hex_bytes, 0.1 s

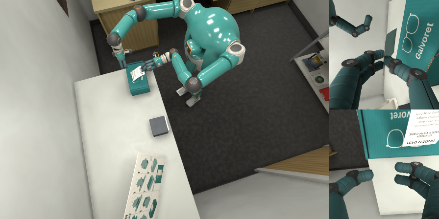R -298 962 638, 0 100 1, 23 1 -97, 33, tips 0 -26 130, 12 24 130, -12 24 131. L -160 968 590, -90 25 -35, 24 97 6, 0, tips 0 7 145, 12 -6 146, -12 -6 147. Base. Camera 1145, -1 96 29, 100 1 0

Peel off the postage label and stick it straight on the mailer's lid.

800800800800800800BD68008008008008008008008008008A181285F7EC80A807FFF800800800800800800800800800800800800
